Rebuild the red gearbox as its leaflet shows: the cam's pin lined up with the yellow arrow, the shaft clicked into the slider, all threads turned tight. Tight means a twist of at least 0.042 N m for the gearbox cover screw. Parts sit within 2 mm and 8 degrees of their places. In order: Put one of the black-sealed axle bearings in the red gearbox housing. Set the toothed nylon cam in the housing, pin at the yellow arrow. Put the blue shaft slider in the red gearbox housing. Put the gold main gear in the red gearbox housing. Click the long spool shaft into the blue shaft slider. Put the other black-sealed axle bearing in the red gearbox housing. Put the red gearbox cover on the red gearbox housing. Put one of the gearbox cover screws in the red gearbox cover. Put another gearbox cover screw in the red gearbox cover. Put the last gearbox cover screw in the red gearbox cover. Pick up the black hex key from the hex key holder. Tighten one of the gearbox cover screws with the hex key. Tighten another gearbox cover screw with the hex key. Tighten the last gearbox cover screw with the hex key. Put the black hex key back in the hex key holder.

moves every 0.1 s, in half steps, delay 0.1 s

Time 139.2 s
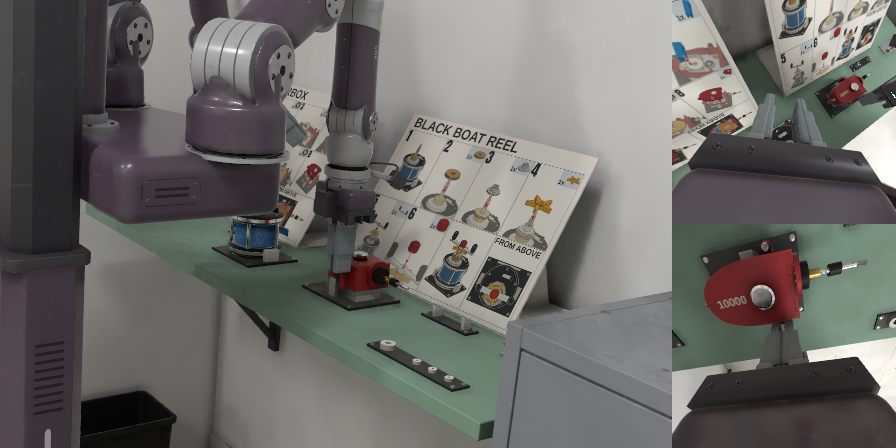C513 R509609638499600497559498419005e504482629 L489570705571570497495500400028e435466682

hold
hold
R497500501
R497502501
R499504502
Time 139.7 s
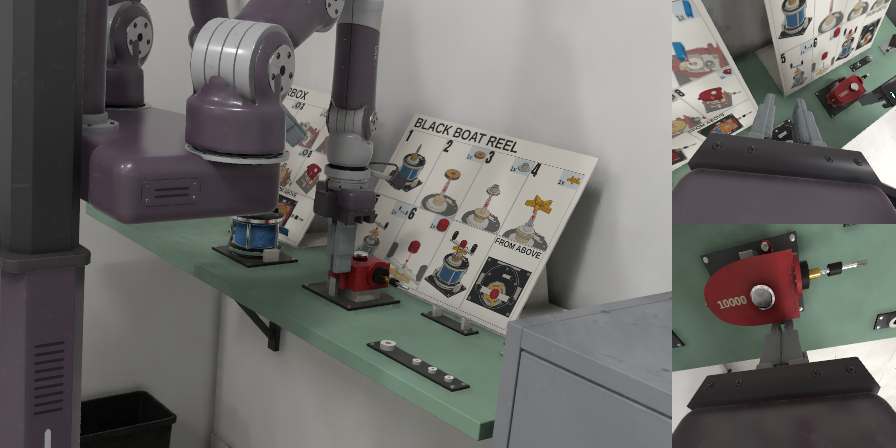C513 R509609638500600497559498419005e504482629 L489570705571570497495500400028e435466682

hold
hold
hold
hold
hold
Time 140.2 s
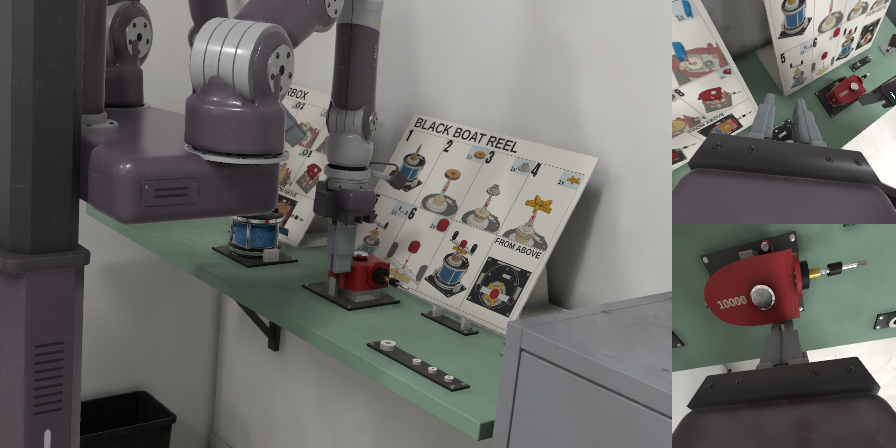C513 R509609638500600497559498419005e504482629 L489570705571570497495500400028e435466682

hold
R497502501
hold
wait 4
R498502499502498501510
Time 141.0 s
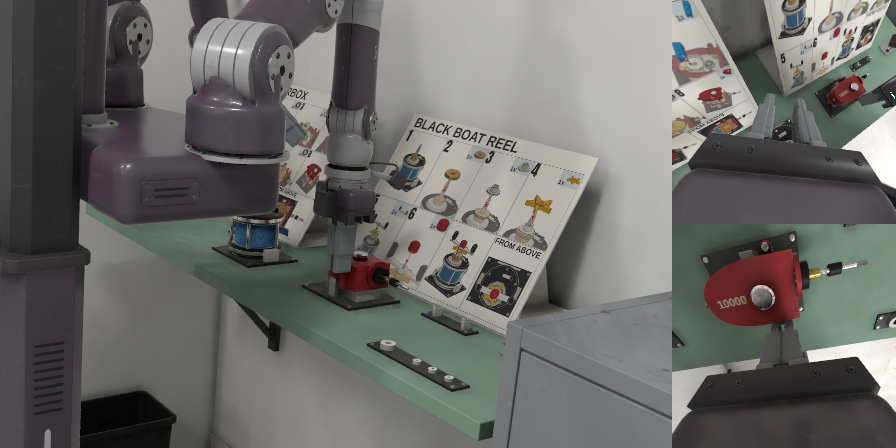C513 R509609638500600497559498419005e504482629 L489570705571570497495500400028e435466682

R498500499502498501505
hold
R499498497
hold
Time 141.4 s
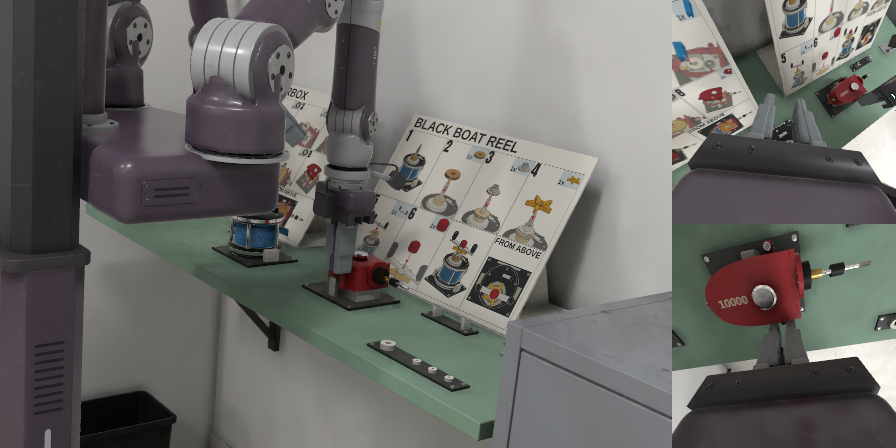C513 R509609638499600498560499420010e504482629 L489570705571570497495500400028e435466682

hold
hold
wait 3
R502500496
hold
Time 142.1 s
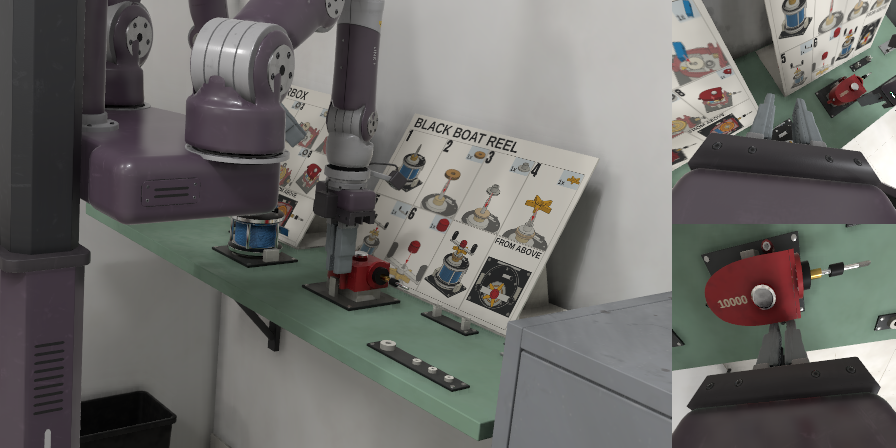C513 R509609638499600498560499420010e505482629 L489570705571570497495500400028e435466682

hold
hold
R500478496500502500500
R501460494
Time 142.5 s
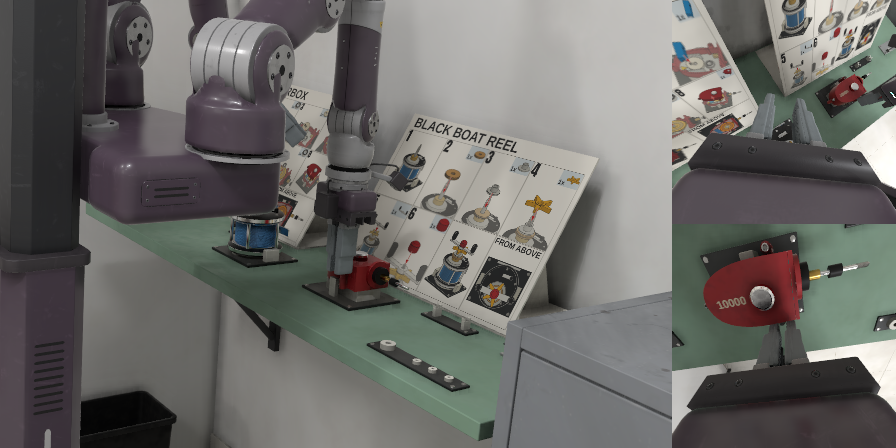C513 R509608638499600498560499420010e504481628 L489570705571570497495500400028e435466682

R502466496500502500500
hold
hold
hold
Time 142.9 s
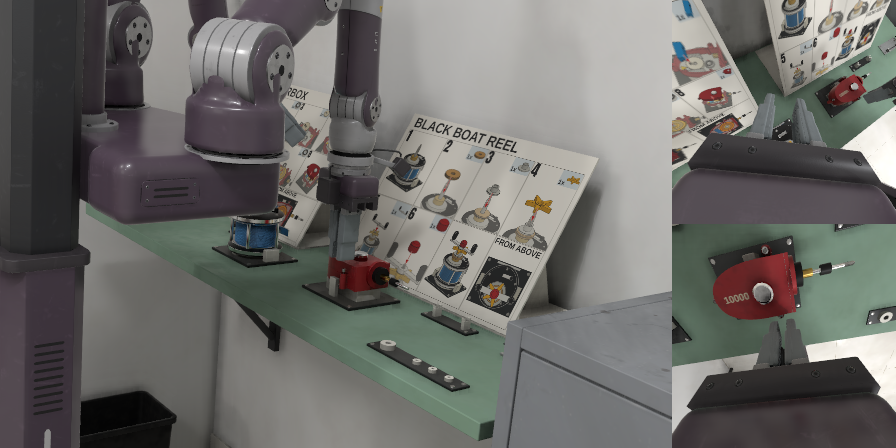C513 R509603638499600498559499419010e504478626 L489570705571570497495500400028e435466682

hold
hold
hold
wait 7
R502498496501502498520
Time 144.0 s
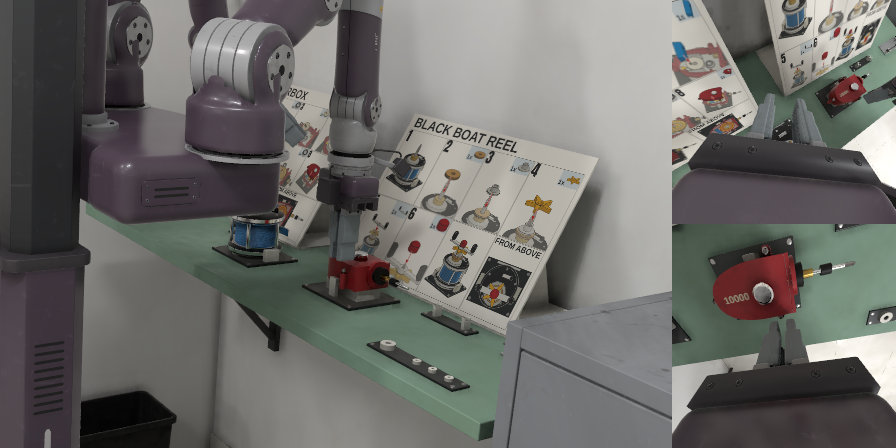C513 R509604638499600498559499419010e504478626 L489570705571570497495500400028e435466682

R520492479502516501500
R547486455499536506500
R577488430499556511500
R594496414499570511500
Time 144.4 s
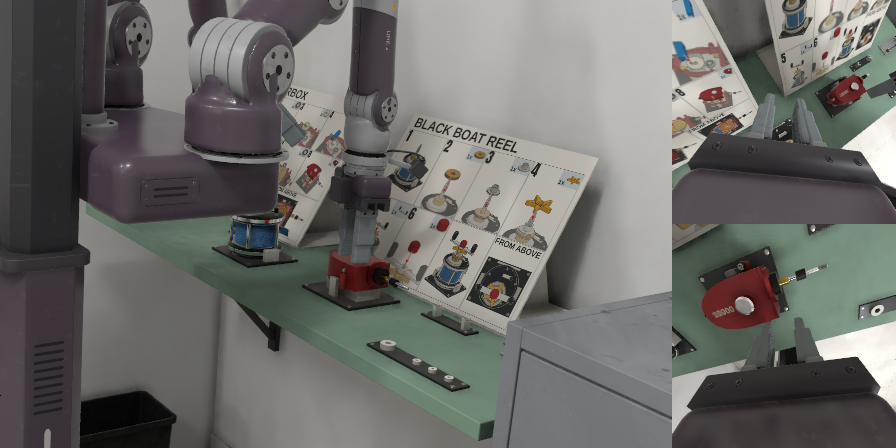C513 R518602630495600498539500408030e513476619 L488570705571570497495500400028e435466682

R601502407497578510500
R601504407494578506500
R603504406499578497500
R607504408504578484500
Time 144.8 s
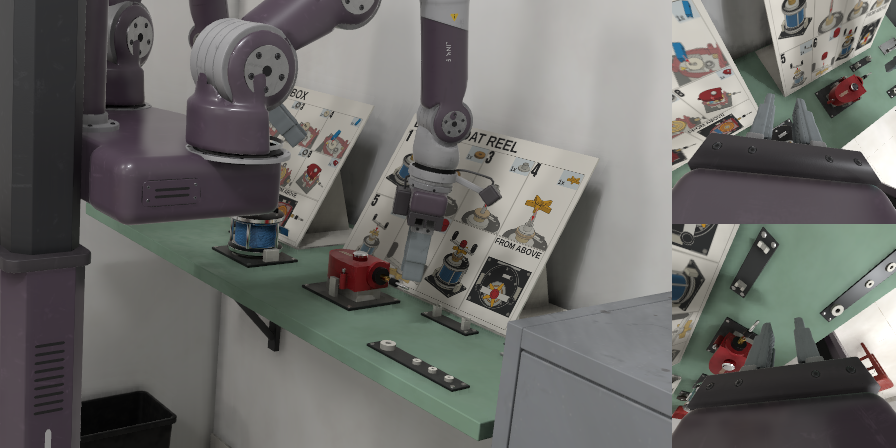C513 R540602613490599502484501401030e530478601 L489570705571570497495500400028e435466682

R608504410510578473500
R603502415513574471500
R593502421517566473500
R579504434518558476500
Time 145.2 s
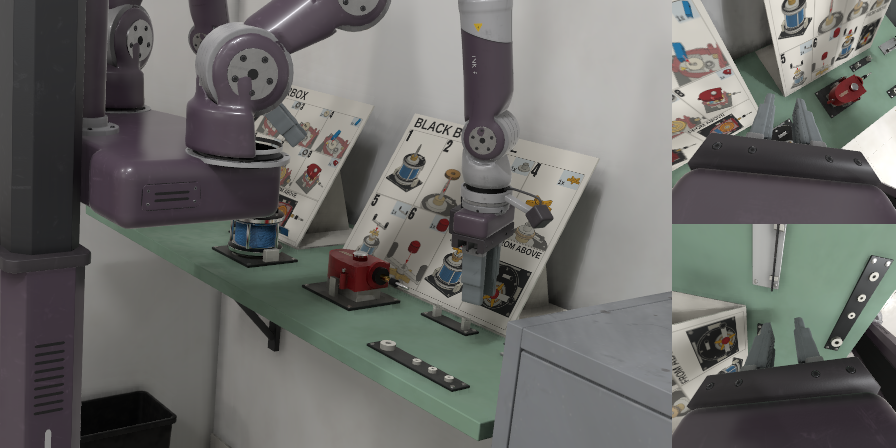C513 R562604597509599512438515423030e534481584 L489570705571570497495500400028e434467679

R562508445519546478500 Le510490519
R550518454514538483500
R527532471509524491500
R510528490
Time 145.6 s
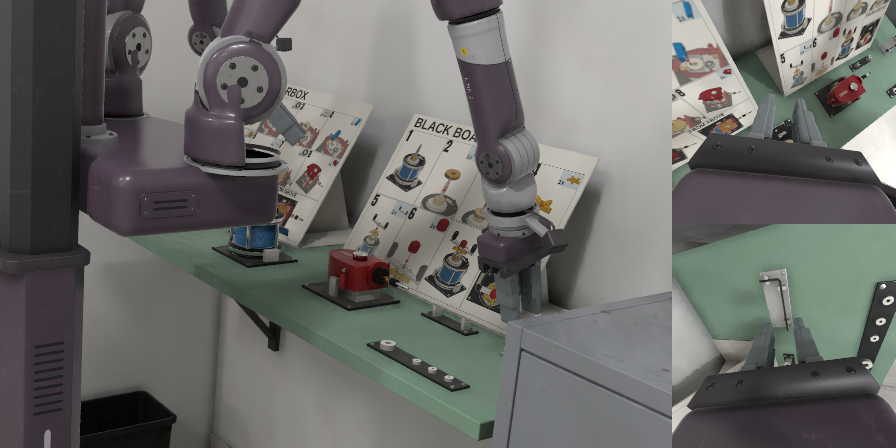C513 R572607589523596518423529443030e527491575 L489570705571570497495500400028e435466682

R501514498
R498506499
hold
hold
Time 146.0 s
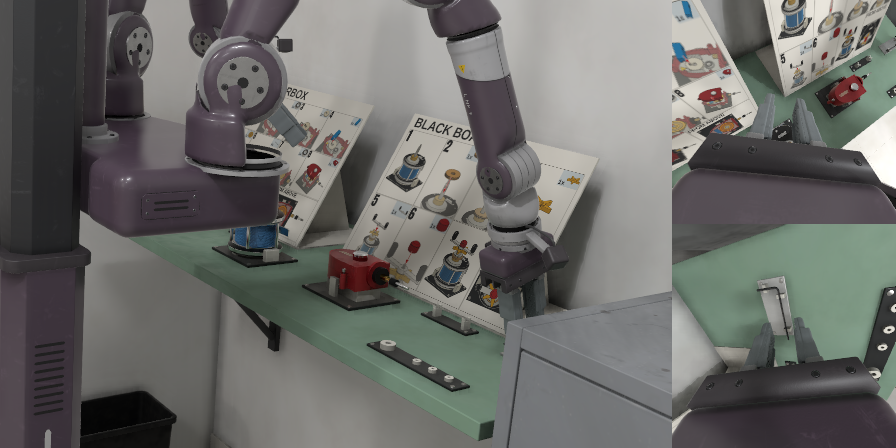C513 R573609589524596518423530443030e526493574 L489570705571570497495500400028e435466682

R498500499
hold
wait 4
R496498500
hold
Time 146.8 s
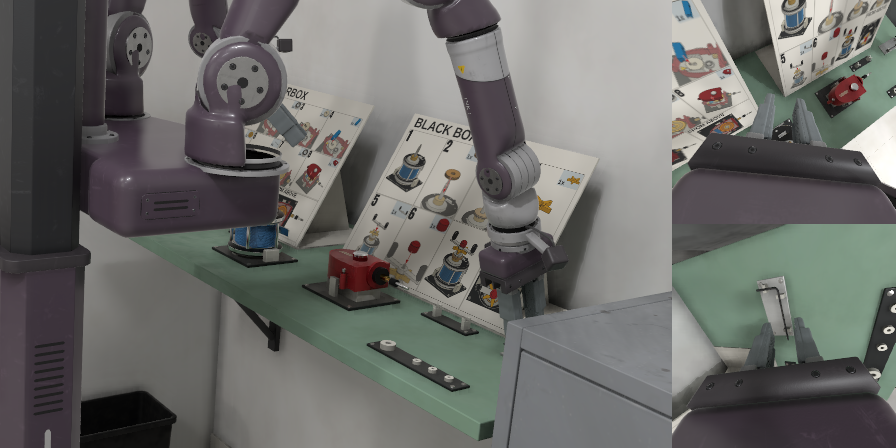C513 R573610589524596518423530443030e526493574 L489570705571570497495500400028e435466682

hold
hold
R497500501
hold
R498498499
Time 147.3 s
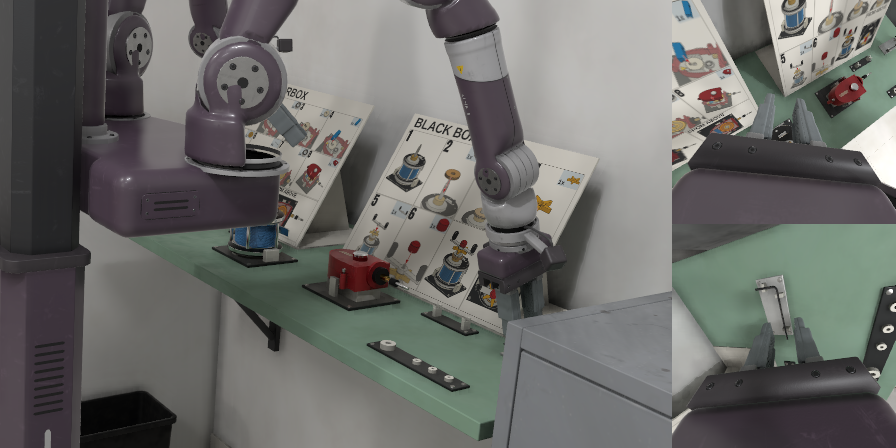C513 R572610589524596518423530443030e526493575 L489570705571570497495500400028e435466682

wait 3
R502508505500500500484
R503520511
R504528514e500534509 Le502500501
R505532512
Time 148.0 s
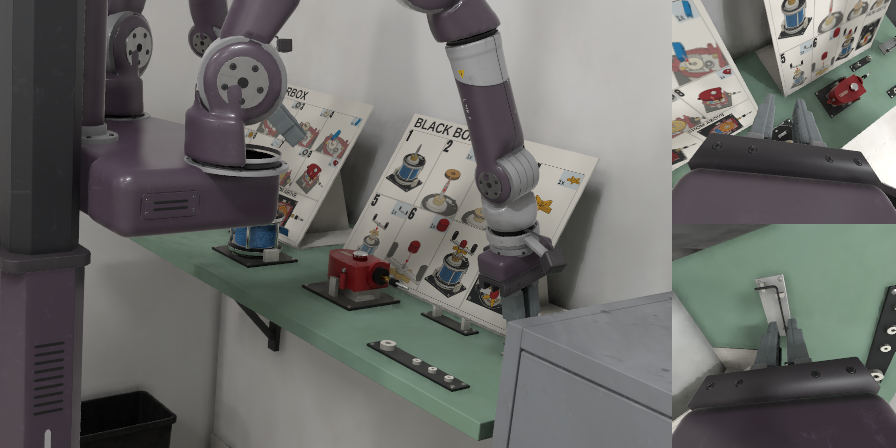C513 R573613590523596518423529443014e527497576 L489570705571570497495500400028e435466682

R505528507499500497500
R504522505
R503514504
R502510501e497514501 Le502500501
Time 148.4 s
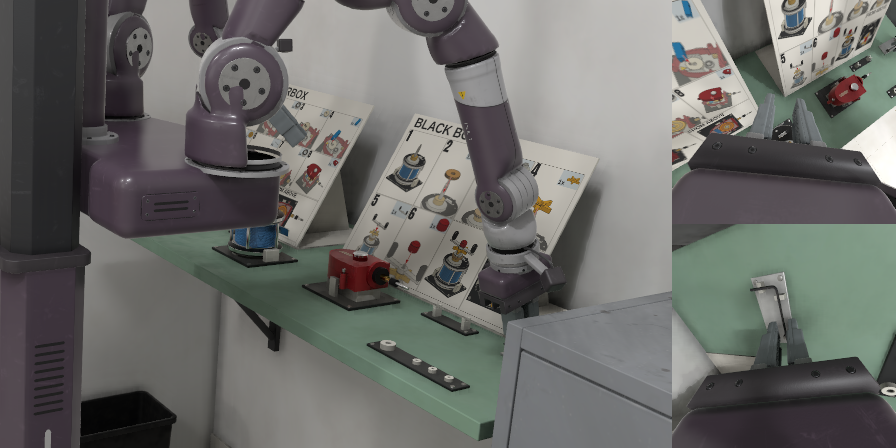C513 R574618592524596517423530443014e527502577 L489570705571570497495500400028e435466682

R502502501e497508501
Re500502500
hold
R498498499500500500486
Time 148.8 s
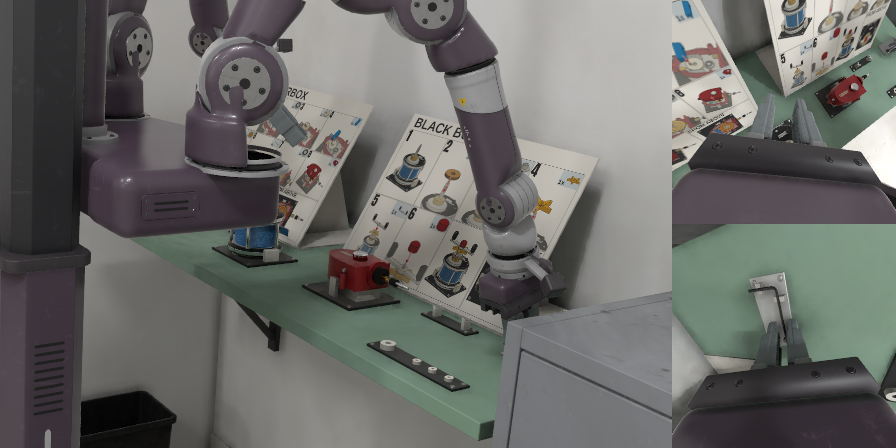C513 R574620592524595517423530443014e527504577 L489570705571570497495500400028e435466682

hold
hold
R498500499
hold
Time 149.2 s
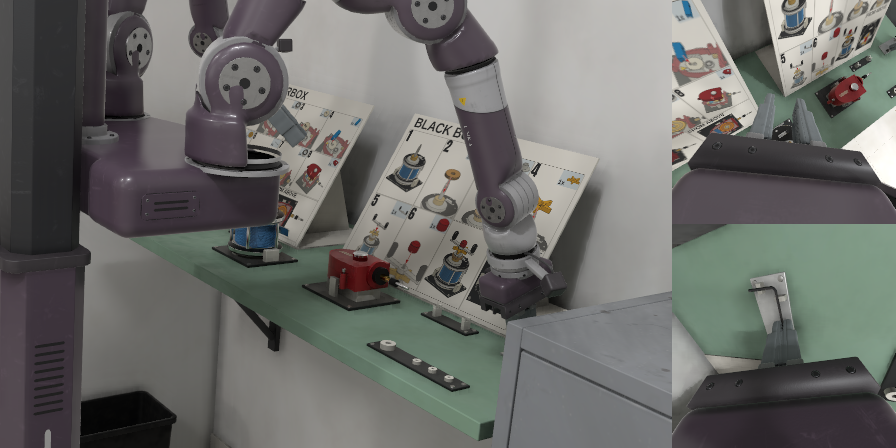C513 R575619592524595517423530443002e527503577 L489570705571570497495500400028e435466682

hold
R497480501e496484500 L504500488507512499494
R495460502503506504500e488468501 L509504475517526498500
R483454514510526510500e486464501 L516506463527540496500e506504497
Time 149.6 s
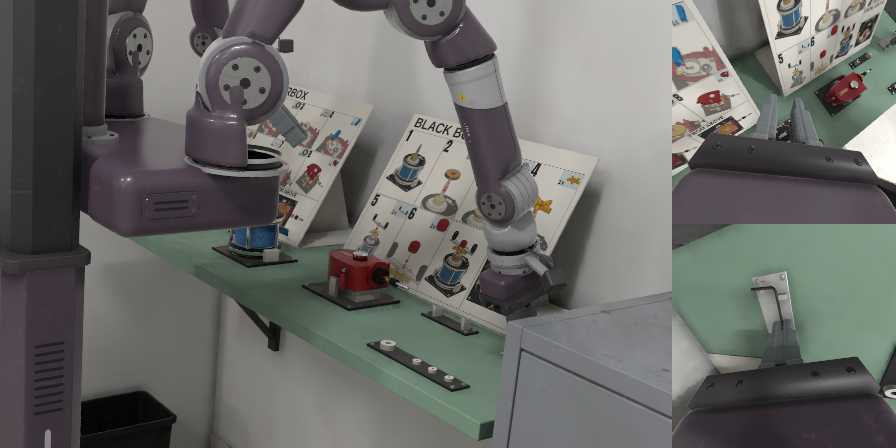C513 R574616592524596517422530444002e526500577 L490570703571570495487506401022e436466682

R471462528519548519500e492466507 L519508453535550494500
R463470539526568528500 L526508444544562490500
R457478545528580536500 L529512434550570488500
R454482548528584540500 L531512430552574485500
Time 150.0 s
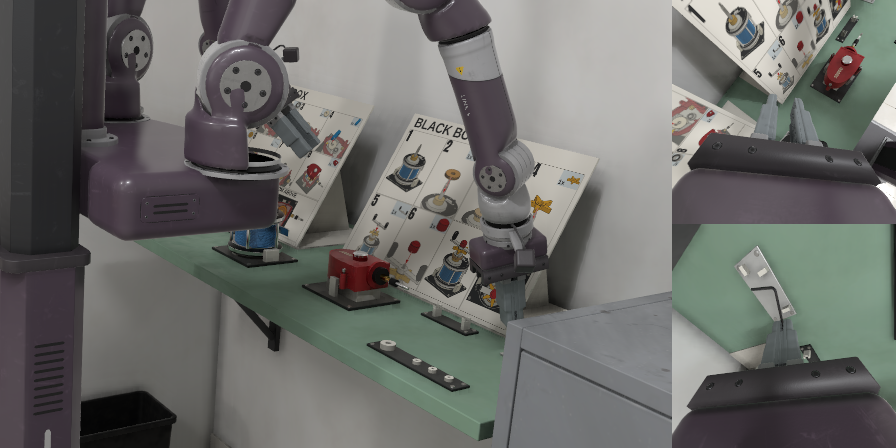C513 R567609600516596523402519489002e524493579 L496572691570570486449536422022e440468678

R452482547527584542500 L531512430552576480500
R453480549525584543500 L529510429551576477500
R453480549521584545500 L528510431550574475500
R451482549517584548500 L531510430549574472500
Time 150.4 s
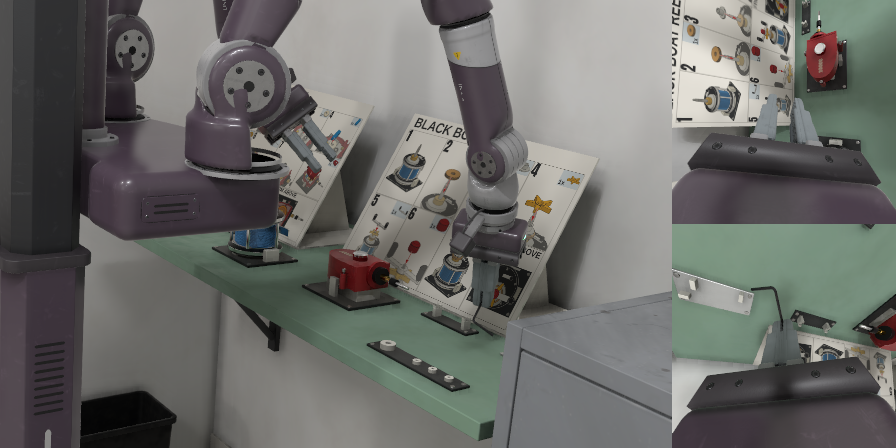C513 R558605609503595532413486548002e525489582 L503575677569567474428565477022e446472674

R453482549515582549500 L531512430550572470500
R453480549513582552500 L529512429550572466500
R454478548510582553500 L528510431550570463500
R454478548507580554500 L528510436545566463500
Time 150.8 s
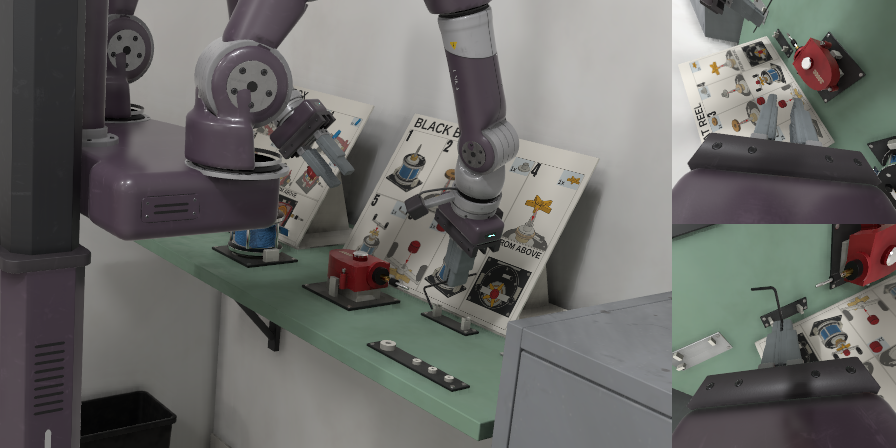C513 R548601619491591541465459584002e526485586 L510578662567564463449577538022e451477669

R451480549505580557500 L526510439542562464500
R454480548504576556500 L523508444537556465500
R458480543500570555500 L519506451533546468500
R461482538498560549500 L516504461526536473500
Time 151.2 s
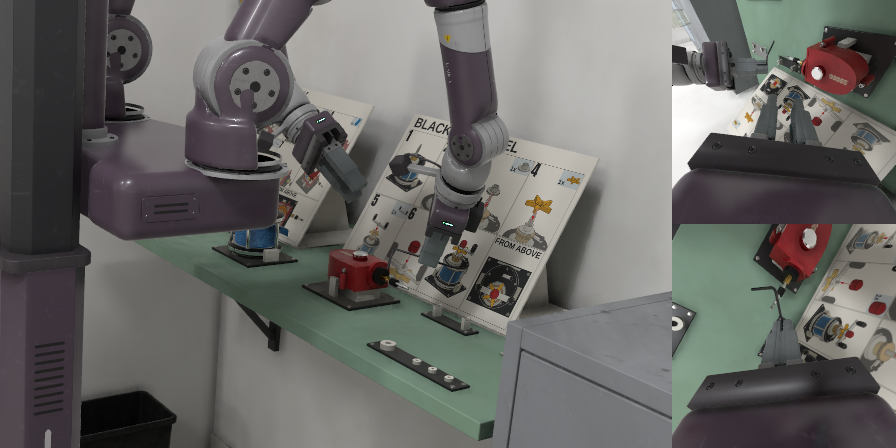C513 R540598628481586548523457587002e526484589 L516580652565560454485570570022e454481666

R466484534499552545500 L512502470520530476500
R471488528498542538500 L507502479513520484500
R479490523497532530500 L502500488510512490500
R485492515498522520500 L501498494506506494500
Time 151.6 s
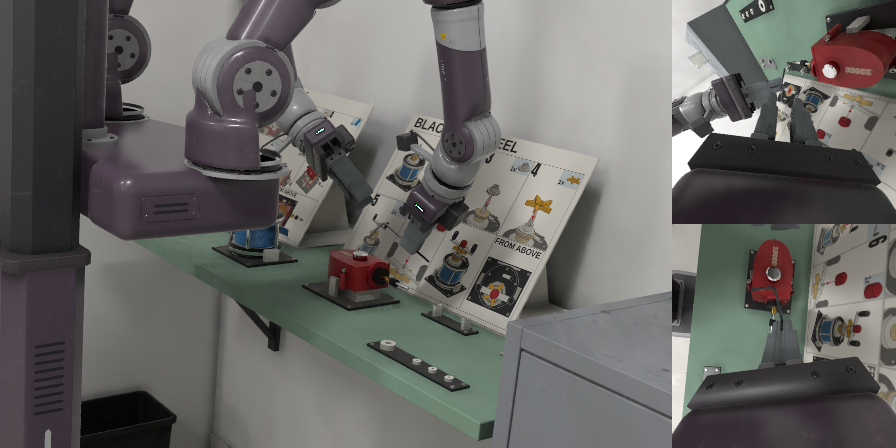C513 R534595634474581553562472573002e526483592 L518581646565558450508560580022e456484664

R491494509500514513500
R493496505 L498500499
R495498502501502503500 L498500499
R497498501500502500500
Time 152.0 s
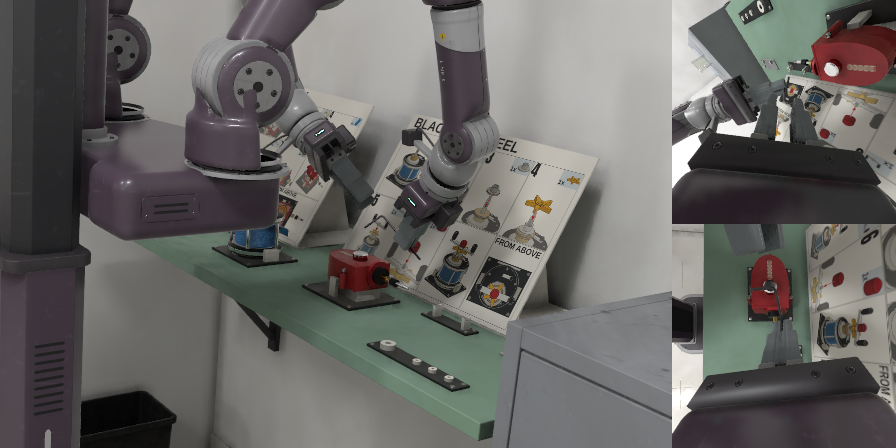C513 R532594636472579555571479568002e527484593 L519581646565557450511558581022e456485663

R498498499
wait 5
R500498500
hold
hold
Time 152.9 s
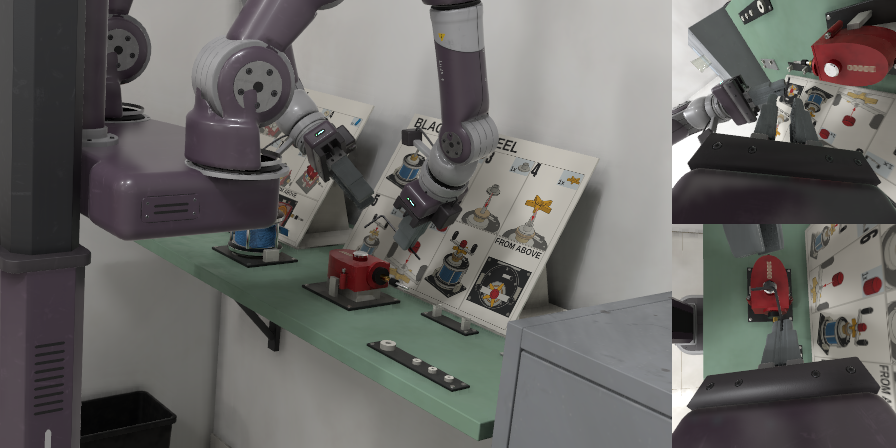C513 R532594636472579555571479567002e526483593 L519581646565557450511558581022e456485663

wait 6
L509504496500500500492
L521512491
L528518486497502501500
L529520484
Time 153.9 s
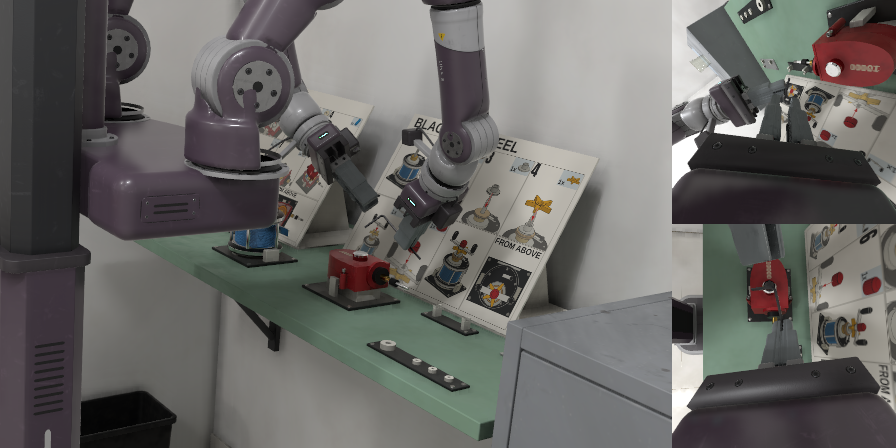C513 R532594636472579555571479567002e526483593 L522583645565557450511558581014e460487663

L525518484
L518514484
L511510488
L508506493
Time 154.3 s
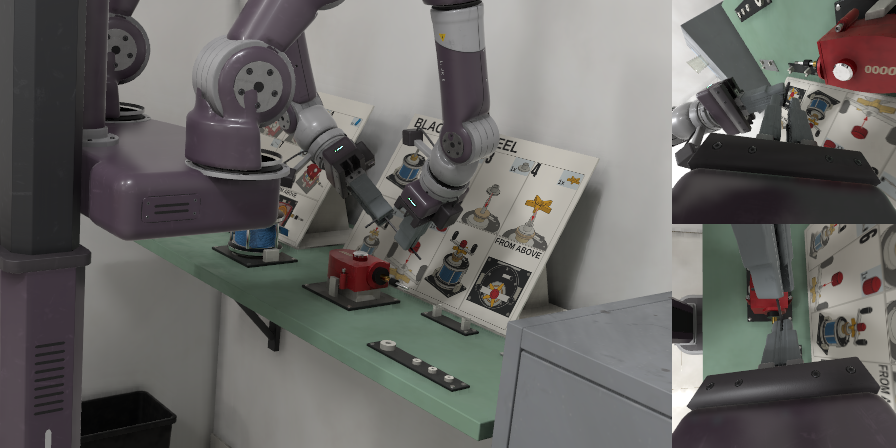C513 R532594636472579555571479567002e526483593 L527587641564557449511559580014e464491661

hold
R497498501
hold
L497498501500500500486
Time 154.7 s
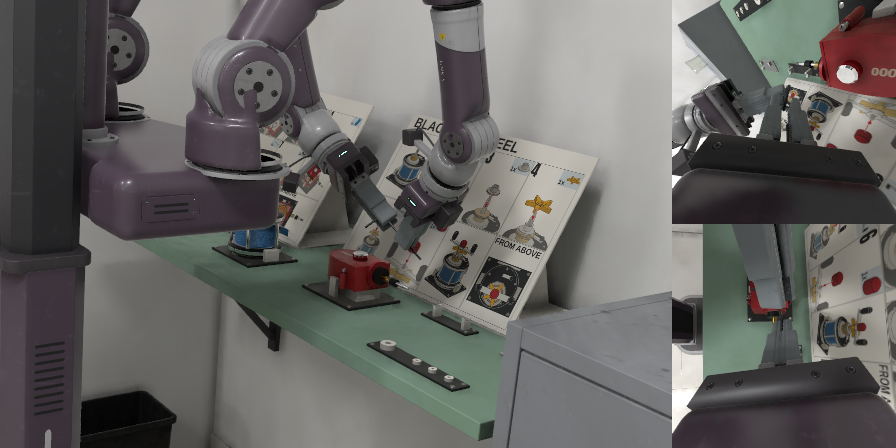C513 R532594636472579555571479567002e526483593 L528588641564557449511559580014e464492661

hold
hold
hold
hold
L498498499
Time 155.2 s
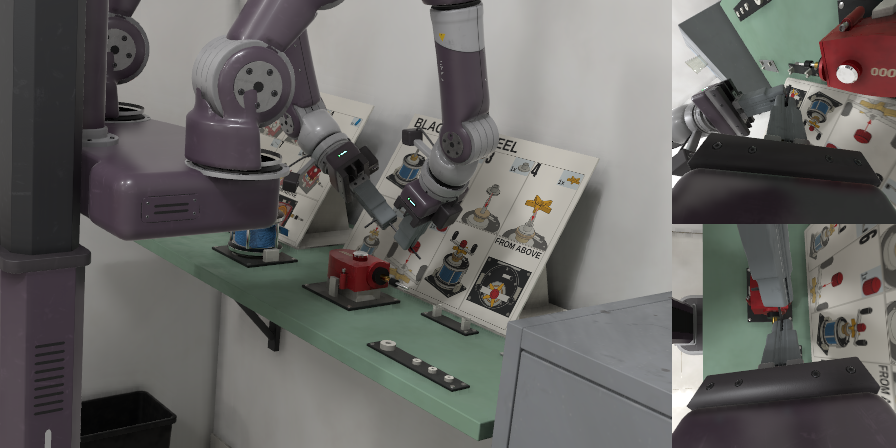C513 R532594636472579555571479567002e526483594 L528588641564557449511559580003e464492661

hold
hold
R498498499500500500514
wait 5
R503486490
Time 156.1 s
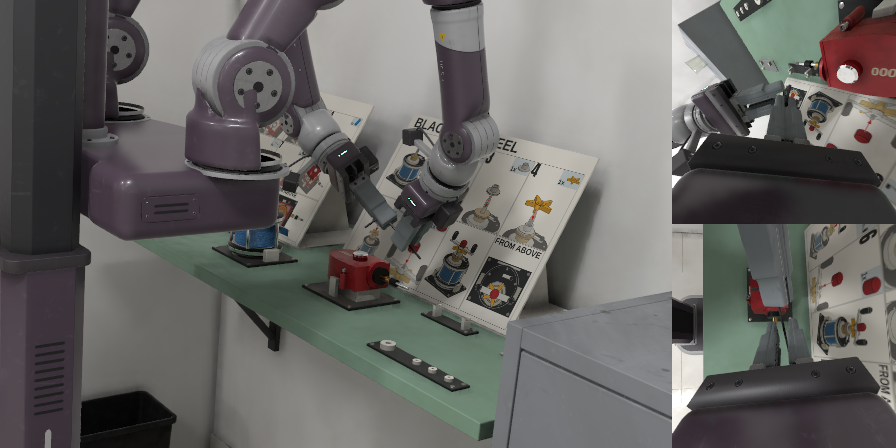C513 R532594636472579555571479567016e526483593 L528588641564557449511559580003e464492661

R509470480
R518458467500506500500e494468469
R526452457500510500500e493464462
R532452454500514500500e490464460
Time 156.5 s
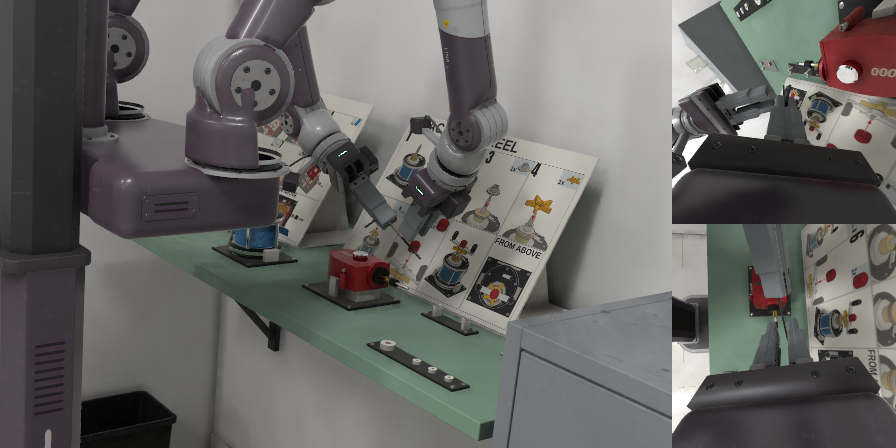C513 R536586630474579556573479564016e525477587 L528587641564557449511559580003e465491661

R532456454498516499500 L496500498499498502500
R529464459498516499500 L491498488490496515500
R524470468500512500500 L484496475479494530500
R517478477500508500500 L474496463472490548500
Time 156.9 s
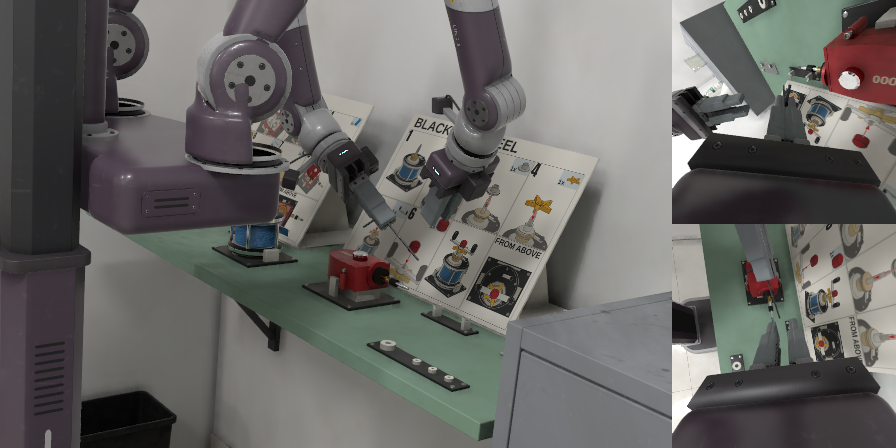C513 R542579622480579558579479557016e523473581 L527587639561559447505564577003e465491661

R510484485500506500500 L465498456467482566500
R504492493 L453498456468474585500
L446498462475464596500
L445500475490456599500
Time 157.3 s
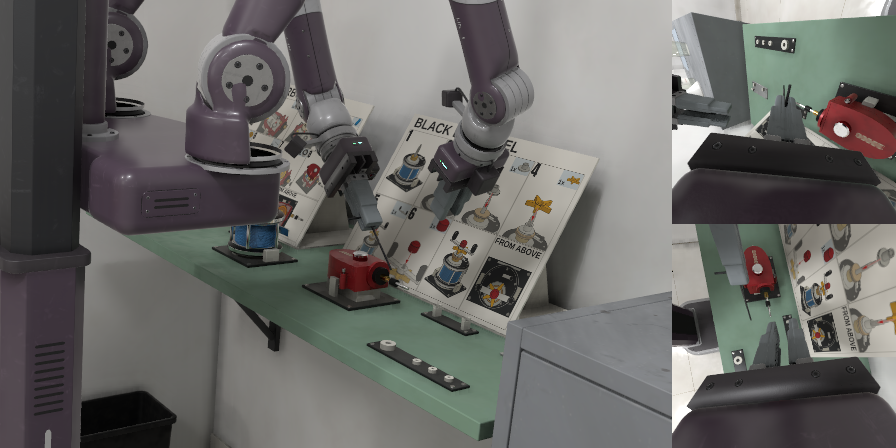C513 R545577620482579559581479554016e522471578 L518587629533573440450568554003e470483657

L448500488502448597500
L452500504514440587500
L459498517526434578500
L472496526535428565500
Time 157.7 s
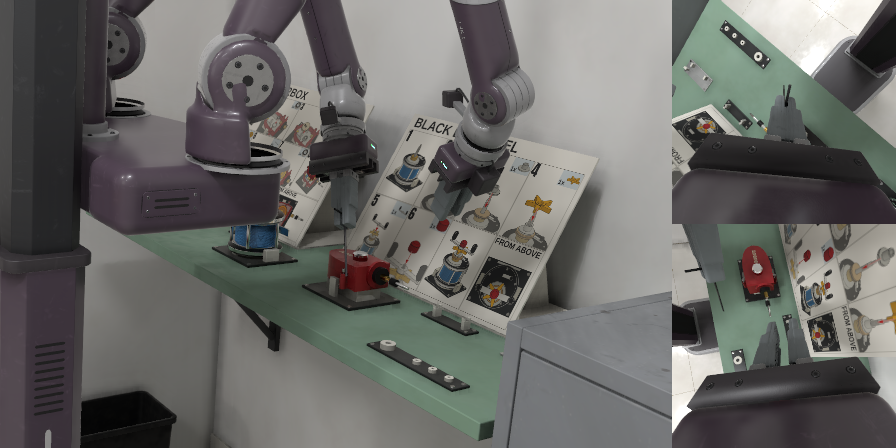C513 R545577620482579559581479554016e522471578 L509587629504588452404518523003e473477652

L485494533543424555500
L497492535545422538500
R497498501 L505490537546424525500
L512486532539430512500
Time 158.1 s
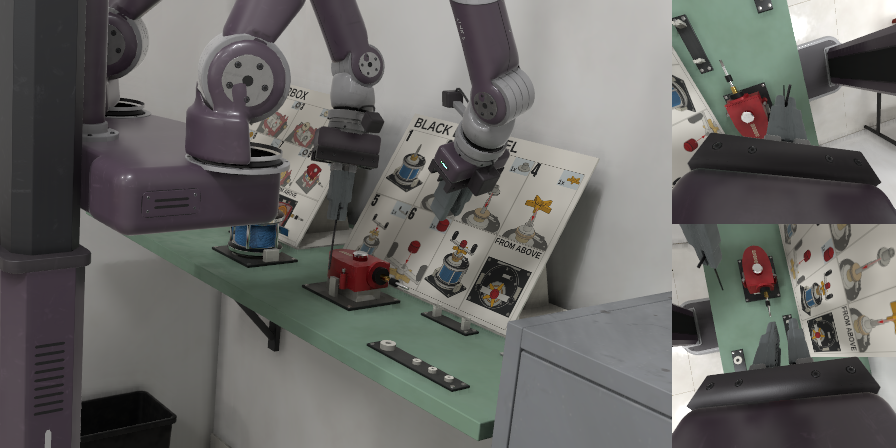C513 R545577620482579559581479554016e522471578 L508586636495598479406488469003e472473646

L517484527533438502500
L516486520527448496500
L515490515521460495500
L510498507514474496500
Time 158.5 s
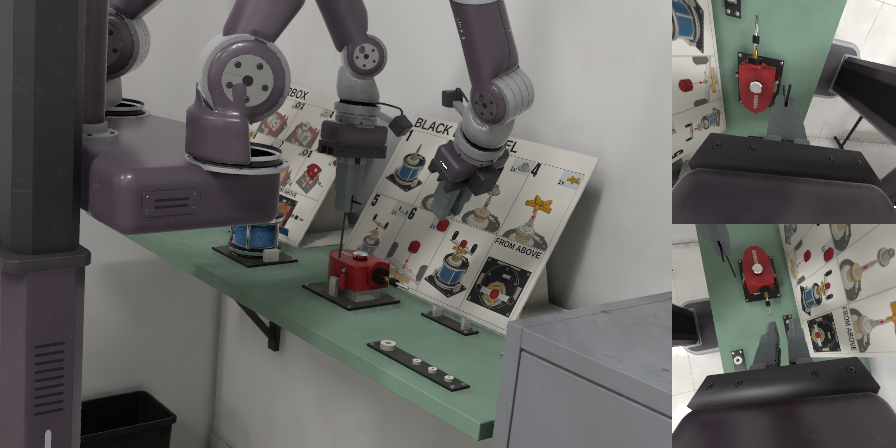C513 R545577620482579559581479554016e522471578 L511584640499600497425497434003e470471643

L504506505506486497500
L501506503
L499504502
hold
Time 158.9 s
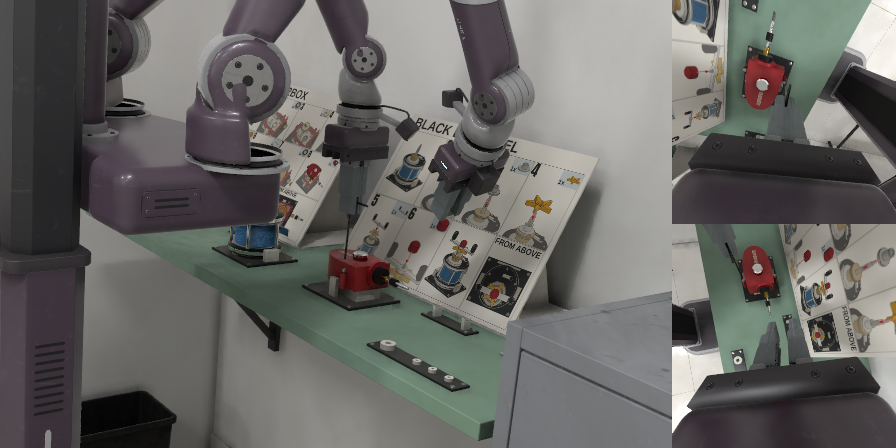C513 R545577620482579559581479554016e522471578 L512585641500600500429500429003e471472642

hold
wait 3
L497500501500492500500
L498504499500478500500
L500506500502470501500
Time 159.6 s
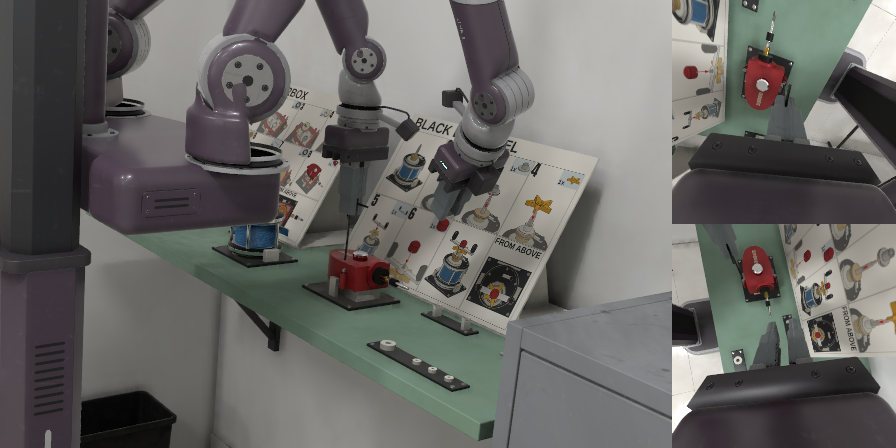C513 R545577620482579559581479554016e522471578 L512585641500600500431500428003e471472642

L501506498503468499500
L500504500501476498500
L497504501
L495504502
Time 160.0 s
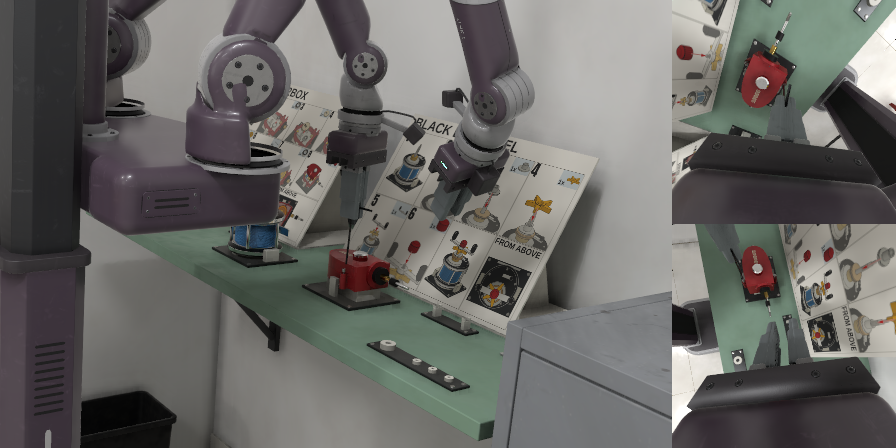C513 R545577620482579559581479554016e522471578 L513587641500600501448500415003e473473642

L495506502
L495506502
L496506503
L496506503
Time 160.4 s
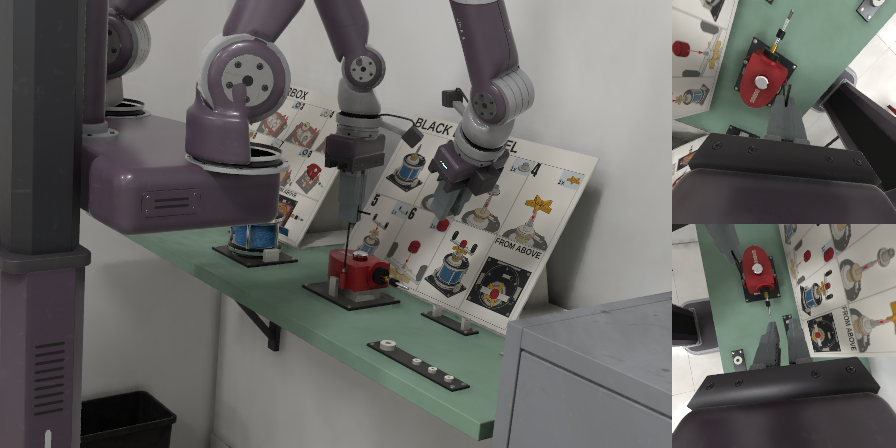C513 R545577620482579559581479554016e522471578 L512588641500600500448500415003e473474642

L497506501
L497498501
hold
hold
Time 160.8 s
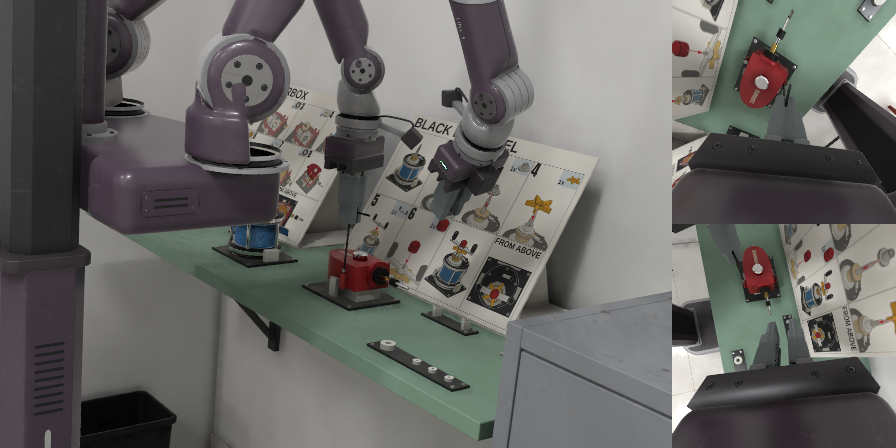C513 R545577620482579559581479554016e522471578 L512589641500600500448500415003e473474642

hold
hold
hold
L498500499500504500500
L499500497500520500500
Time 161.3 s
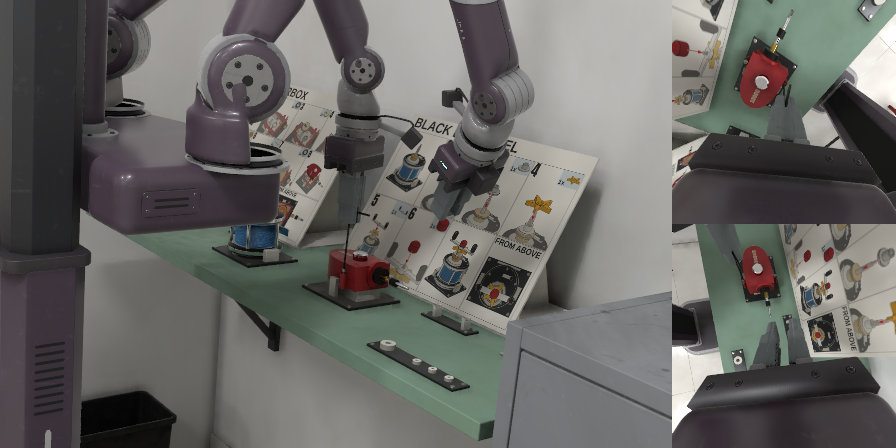C513 R545577620482579559581479554016e522471578 L512589641500600500447500415003e473474642

L499502497500544500500
L498502499498574499500
L496500498498598499500
L496500500498608499500
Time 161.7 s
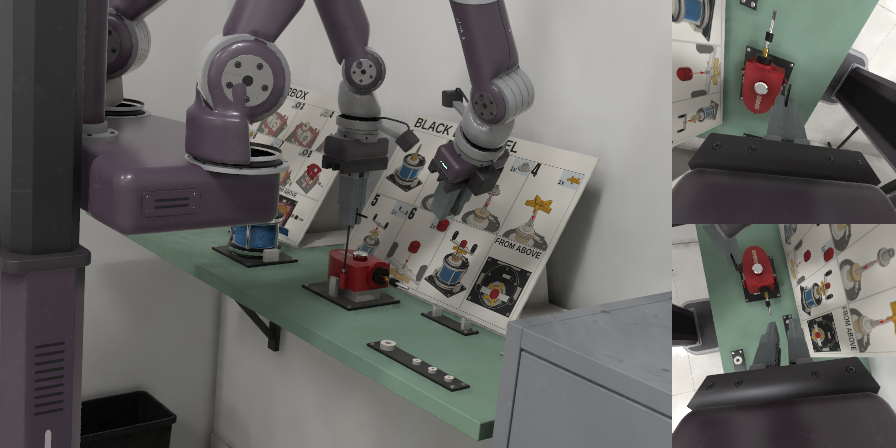C513 R545577620482579559581479554016e522471578 L513589641500600500418500442003e473474642

L495500497500610500500
L496500498499608502500
L496500500499608502500
L495500502497610501500
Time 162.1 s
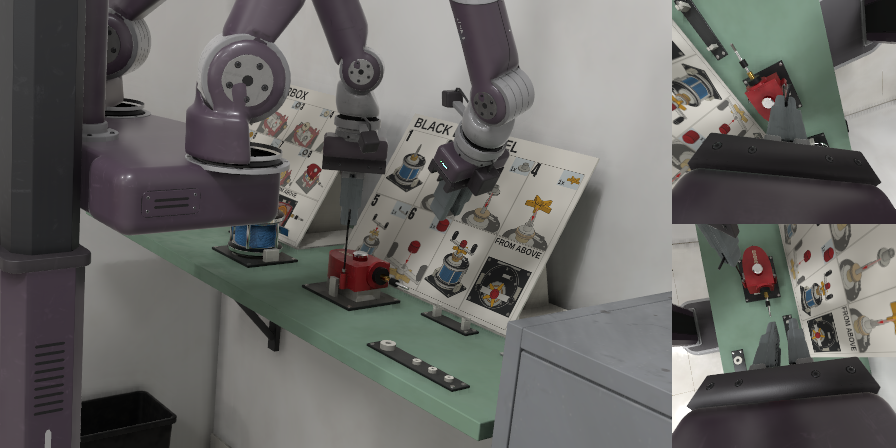C513 R545577620482579559581479554016e522471578 L512589640500600501402500517003e473474641

L495500502498610499500
L495500502500608500500
L496500500502608501500
L497500501501610503500
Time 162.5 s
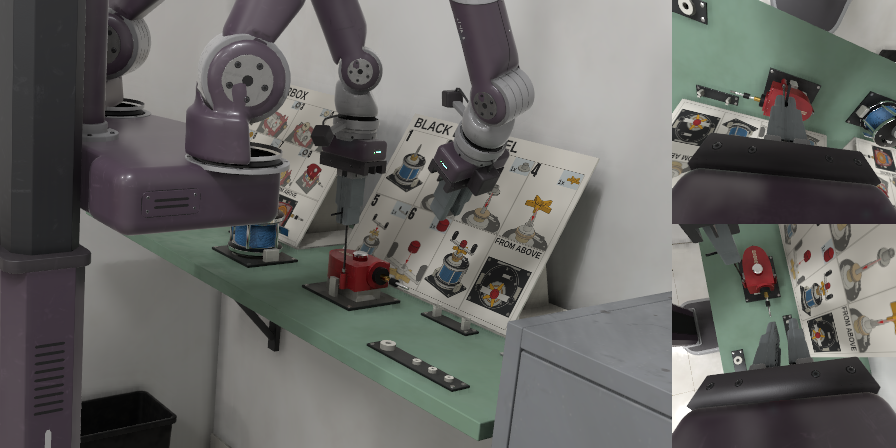C513 R545577620482579559581479554016e522471578 L512589641501600500436500577003e473474642

L496502503499610502500
L495502504497608501500
L496500503500608500500
L496500503500610500500
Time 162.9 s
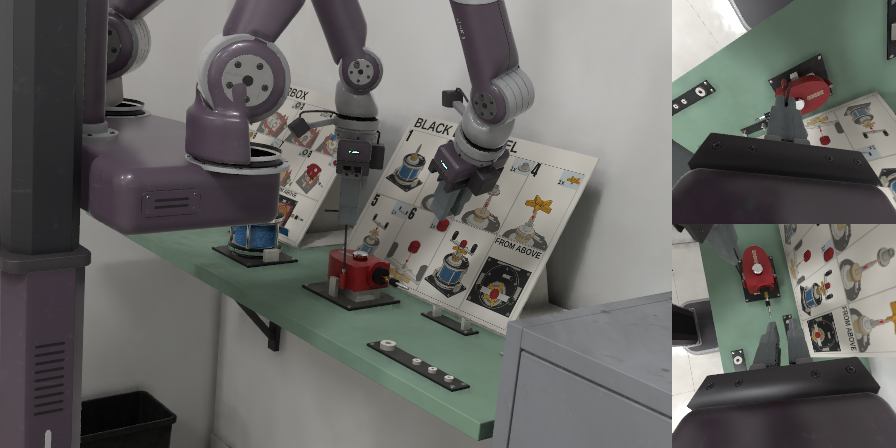C513 R545577620482579559581479554016e522471578 L512589641500600500510500600003e473474642

L496500503500610500500
L498500504499610502500
L498500504500608500500
L499500502500608500500
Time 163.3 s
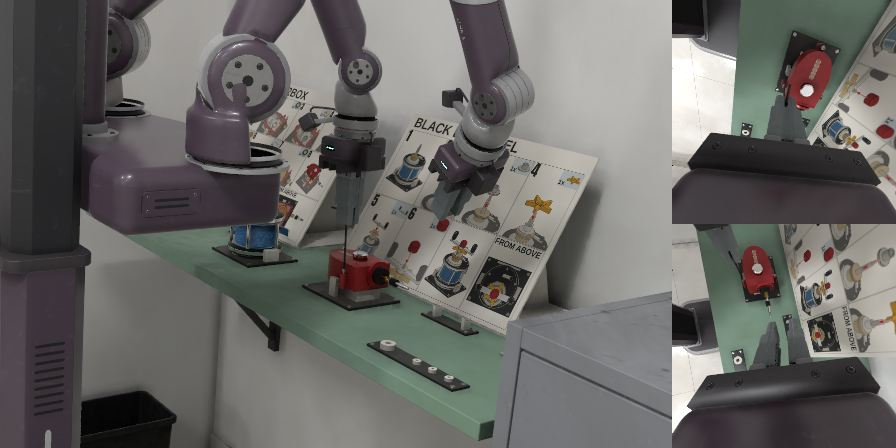C513 R545577620482579559581479554016e522471578 L512589641500600500584500554003e473474642

L499502502500610500500
L498500499502610501500
L498500499500608500500
L498500499500608500500
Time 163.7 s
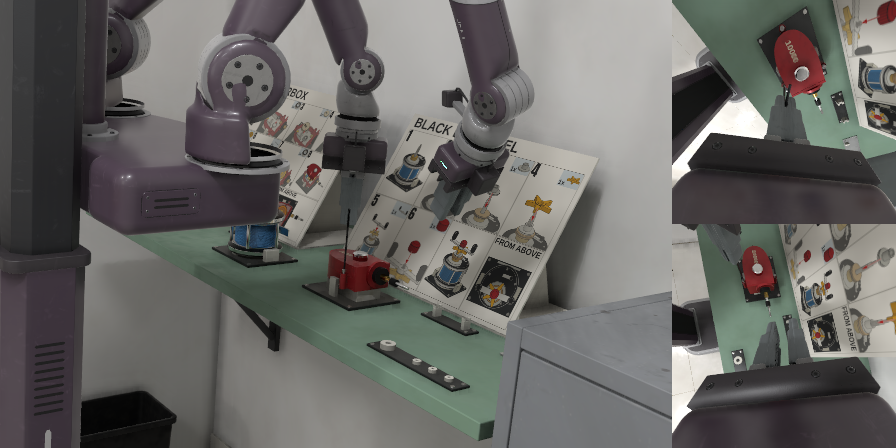C513 R545577620482579559581479554016e522471578 L512589641500600501598500478003e473474642

L499502502497608501500
L498502499499610502500
L498500499500594500500
L498500499500552500500
